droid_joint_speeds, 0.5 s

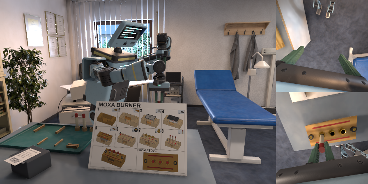R joints 103 44 -72 67 -99 103 88, 586 -380 201, -1 0 -100, -92 -40 0, 17. L joints 121 18 -69 91 105 -115 80, 428 60 373, 0 0 -100, 0 100 0, 110. Torso joints 477. Base. Camera 1009 -1420 512, -46 86 -21, 88 47 -1

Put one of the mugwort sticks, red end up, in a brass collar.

[-0.03, 0.00, -0.01, 0.00, -0.01, -0.02, 0.00, 0.90, 0.00, 0.00, 0.00, 0.00, 0.00, 0.00, 0.00, 0.00, 0.000, 0.000, 0.000, 0.000]
